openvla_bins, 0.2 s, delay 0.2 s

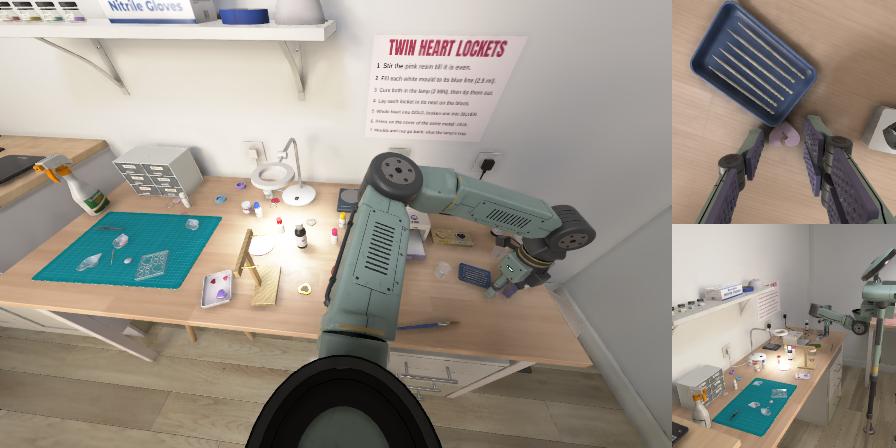R 446 181 614, 0 71 71, 97 -18 18, 38. Base. Head 4 45. Camera 581, 0 -71 -71

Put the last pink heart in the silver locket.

128 128 129 128 128 128 53 128 128 128 128 128
